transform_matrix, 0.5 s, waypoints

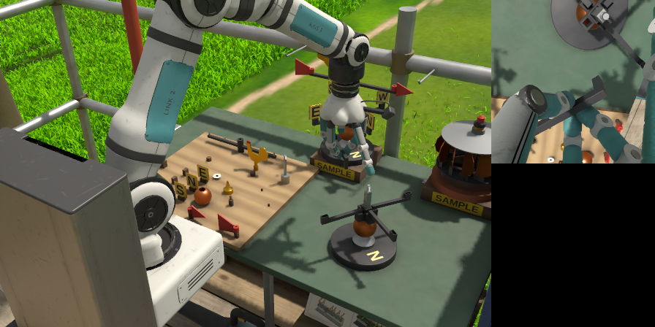R 561 -162 246, 0 1 -100, -68 73 0, 4, tips 0 -11 146, 100 -33 140, 6 8 146, -6 8 146, -95 -31 143. Base. Camera -421 -590 901, 68 49 -54, 56 -83 -5
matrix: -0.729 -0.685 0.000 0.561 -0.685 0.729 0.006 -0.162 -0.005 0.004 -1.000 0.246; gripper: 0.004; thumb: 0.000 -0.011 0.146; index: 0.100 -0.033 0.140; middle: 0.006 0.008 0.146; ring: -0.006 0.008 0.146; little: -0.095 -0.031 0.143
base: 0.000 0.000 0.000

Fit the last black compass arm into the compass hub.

matrix: -0.586 -0.811 0.000 0.565 -0.811 0.586 0.003 -0.205 -0.002 0.002 -1.000 0.210; gripper: 0.000; thumb: 0.000 0.004 0.136; index: 0.100 -0.032 0.141; middle: -0.002 -0.004 0.137; ring: 0.002 -0.004 0.137
base: 0.000 0.001 0.000
